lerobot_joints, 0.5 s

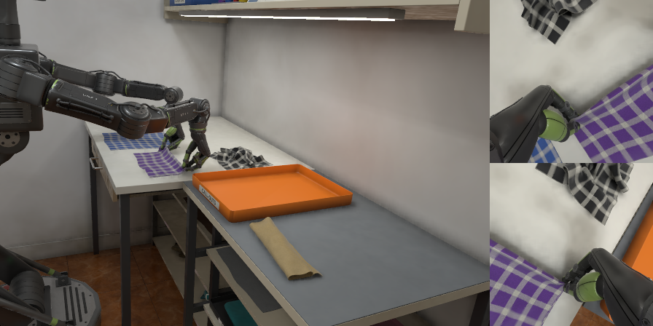R joints 69 15 -64 53 61 -93 34, 560 -123 828, -59 -1 -80, 80 -2 -59, 0, tips 14 39 125, 24 50 126, 5 50 126, -10 42 57, -22 41 52. L joints 74 19 -77 59 72 -88 38, 548 127 825, -60 1 -80, -80 -1 60, 0, tips 15 -36 125, 24 -48 125, 7 -50 125, -10 -42 57, -22 -42 52. Torso joints 384. Base. Camera 107 -1506 1318, 42 85 -30, 90 -42 7
{"right_j1.pos": 69.5, "right_j2.pos": 14.6, "right_j3.pos": -64.3, "right_j4.pos": 53.5, "right_j5.pos": 60.8, "right_j6.pos": -93.5, "right_j7.pos": 34.1, "right_grip.pos": 0, "right_thumb_x.pos": 13.9, "right_thumb_y.pos": 38.9, "right_thumb_z.pos": 125.1, "right_index_x.pos": 24.0, "right_index_y.pos": 50.1, "right_index_z.pos": 125.6, "right_middle_x.pos": 5.0, "right_middle_y.pos": 50.4, "right_middle_z.pos": 125.6, "right_ring_x.pos": -10.4, "right_ring_y.pos": 42.1, "right_ring_z.pos": 56.7, "right_little_x.pos": -22.2, "right_little_y.pos": 41.3, "right_little_z.pos": 51.5, "left_j1.pos": 73.8, "left_j2.pos": 19.1, "left_j3.pos": -77.1, "left_j4.pos": 58.5, "left_j5.pos": 72.4, "left_j6.pos": -88.4, "left_j7.pos": 37.9, "left_grip.pos": 0, "left_thumb_x.pos": 14.6, "left_thumb_y.pos": -36.2, "left_thumb_z.pos": 124.8, "left_index_x.pos": 23.9, "left_index_y.pos": -48.3, "left_index_z.pos": 124.9, "left_middle_x.pos": 7.4, "left_middle_y.pos": -49.8, "left_middle_z.pos": 125.3, "left_ring_x.pos": -10.0, "left_ring_y.pos": -41.9, "left_ring_z.pos": 56.9, "left_little_x.pos": -22.0, "left_little_y.pos": -41.5, "left_little_z.pos": 51.6, "t1.pos": 384.0, "forward.pos": 0.0, "left.pos": 0.0, "turn_left.pos": 0.0}

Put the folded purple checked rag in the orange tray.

{"right_j1.pos": 69.7, "right_j2.pos": 15.9, "right_j3.pos": -64.1, "right_j4.pos": 56.5, "right_j5.pos": 59.3, "right_j6.pos": -92.3, "right_j7.pos": 35.4, "right_grip.pos": 37, "right_thumb_x.pos": 14.8, "right_thumb_y.pos": 22.0, "right_thumb_z.pos": 124.4, "right_index_x.pos": 24.0, "right_index_y.pos": 72.1, "right_index_z.pos": 125.3, "right_middle_x.pos": 6.0, "right_middle_y.pos": 72.1, "right_middle_z.pos": 125.0, "right_ring_x.pos": -10.3, "right_ring_y.pos": 40.8, "right_ring_z.pos": 63.0, "right_little_x.pos": -21.1, "right_little_y.pos": 38.9, "right_little_z.pos": 59.1, "left_j1.pos": 74.2, "left_j2.pos": 20.5, "left_j3.pos": -76.8, "left_j4.pos": 61.2, "left_j5.pos": 70.6, "left_j6.pos": -86.4, "left_j7.pos": 39.1, "left_grip.pos": 36, "left_thumb_x.pos": 14.9, "left_thumb_y.pos": -22.3, "left_thumb_z.pos": 124.6, "left_index_x.pos": 24.2, "left_index_y.pos": -72.1, "left_index_z.pos": 125.7, "left_middle_x.pos": 6.2, "left_middle_y.pos": -72.4, "left_middle_z.pos": 125.2, "left_ring_x.pos": -10.0, "left_ring_y.pos": -40.5, "left_ring_z.pos": 64.6, "left_little_x.pos": -21.1, "left_little_y.pos": -39.3, "left_little_z.pos": 59.1, "t1.pos": 384.0, "forward.pos": 0.0, "left.pos": 0.0, "turn_left.pos": 0.0}
